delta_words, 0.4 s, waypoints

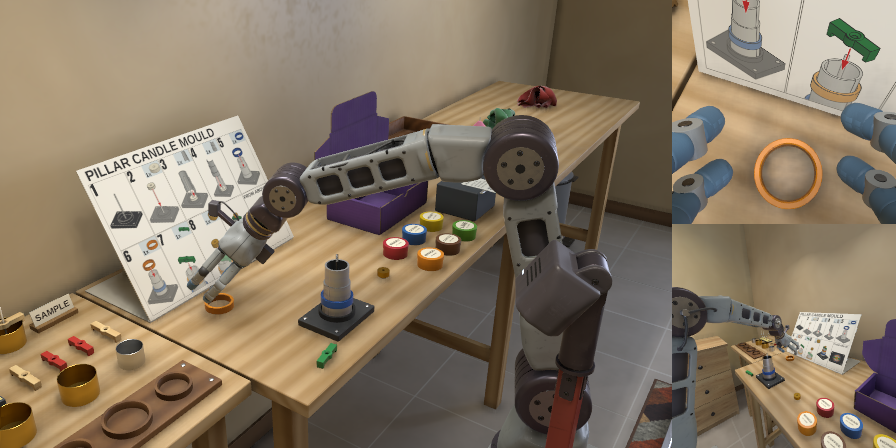R -231 632 1080, -61 78 16, 25 1 97, 69, tips 19 -43 147, 18 42 147, -18 42 147, -18 -42 146. Base. Camera 695, 0 43 90, 100 0 0

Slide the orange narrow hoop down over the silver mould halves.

R down 35 open 1t500500500i500500500r500500500 B500500500
